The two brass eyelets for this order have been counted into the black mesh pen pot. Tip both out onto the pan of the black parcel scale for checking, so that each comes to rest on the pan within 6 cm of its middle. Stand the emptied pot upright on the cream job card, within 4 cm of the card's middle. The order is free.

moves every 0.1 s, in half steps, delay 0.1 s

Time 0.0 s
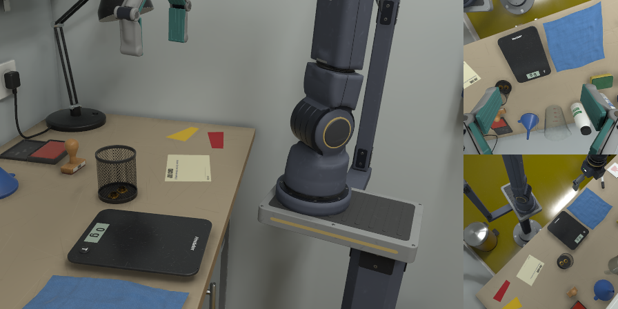C524 R476530403500600500459500409096e542484436

hold
R496510509502502501500
R487524525505506503500
R477540543509512509500
R469556559512516511500
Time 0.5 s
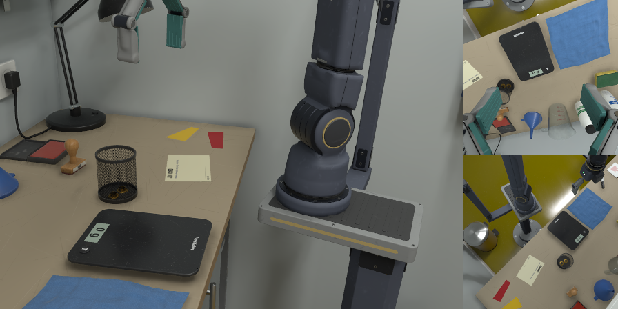C524 R474534406498600502456501410096e543484437

R466564566515520513500
R463568570517522514500
R462570571519522515500
R464572572519522515500
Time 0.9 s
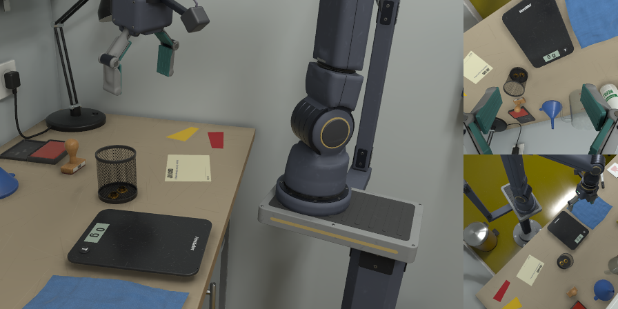C524 R465551423489598517441507420096e542484436

R465572571517524517500
R465572568519526518500
R467568565521526519500
R470566560521526519500
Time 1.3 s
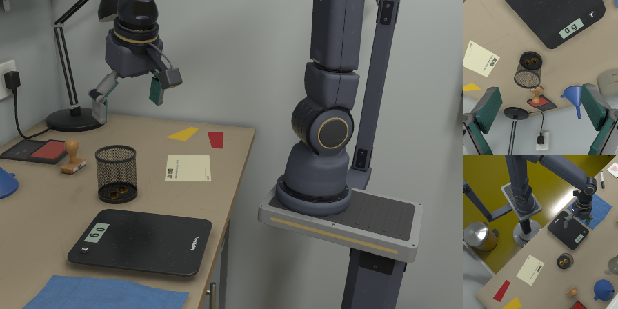C524 R459565437482593531427509432096e538484435

R474562555521526519500
R477560550522526518500
R478556546520526517500
R481554541519526518500
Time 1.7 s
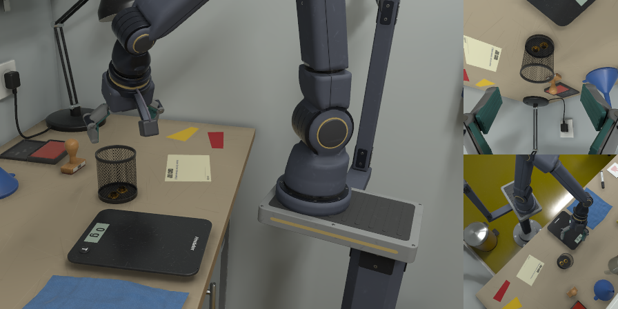C524 R453580450479583551413508452096e522486432

R485548536519524518500
R488542528520524517500
R492534521517520514500
R494526515514514512500
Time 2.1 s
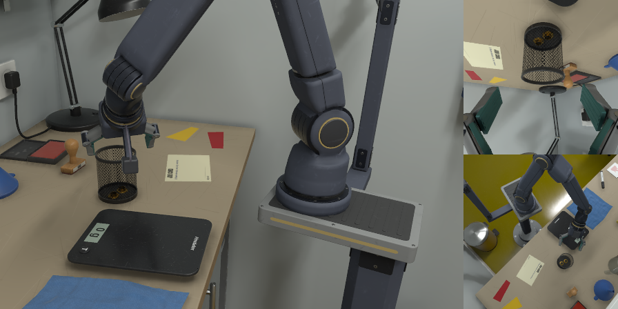C524 R450589456480573565406503467096e511490428

R497514508507508507500
R499504502502504504500
hold
hold
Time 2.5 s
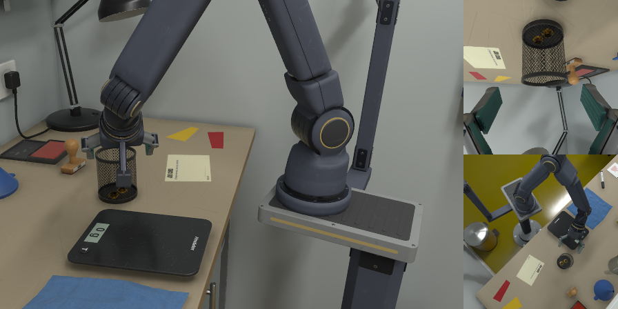C524 R450592458480569569404500473096e506493425

R492514511
R483530525
R484540537
R485546546
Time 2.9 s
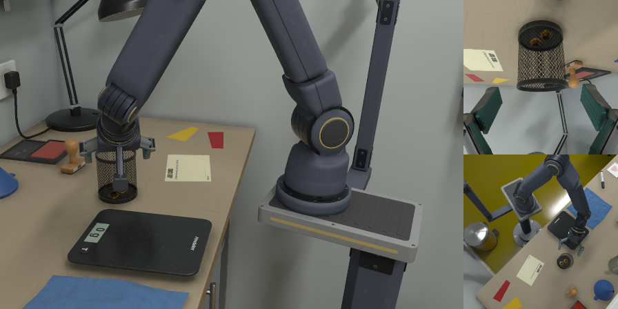C524 R447596461480569569404500473096e502494425

R488546545
R490540539500500500477
R491530530e471522497
R494522523
